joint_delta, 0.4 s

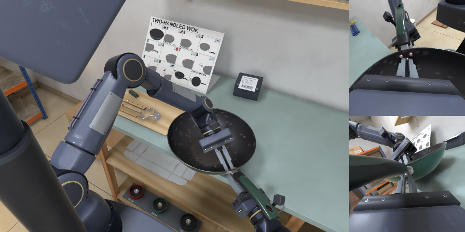R joints 69 70 37 119 65 44 19, 426 -129 55, 54 84 8, 81 -49 -33, 7. L joints -8 64 11 78 30 63 34, 449 -106 68, -44 -72 -54, -66 66 -35, 8. Torso joints 528. Base. Camera -70 -199 746, 64 38 -67, 51 -86 0

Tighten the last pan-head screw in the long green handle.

R455481469475480555670497 L496500502506501492500496 T497 B500500500
